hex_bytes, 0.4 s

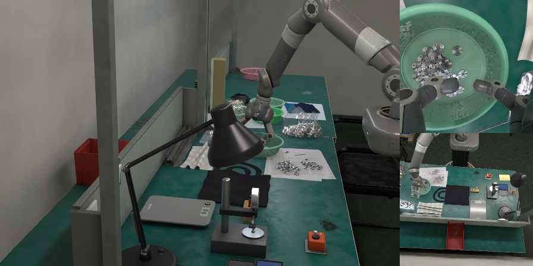R 230 737 2098, -19 98 6, -92 -20 34, 22, tips 0 -24 158, 30 119 162, 0 22 160, -30 116 164. Camera 779, 1 32 95, 100 -2 0

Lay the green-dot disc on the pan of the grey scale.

86084960182D7F28DDDA080080080080081B7E880080080080083F7BD
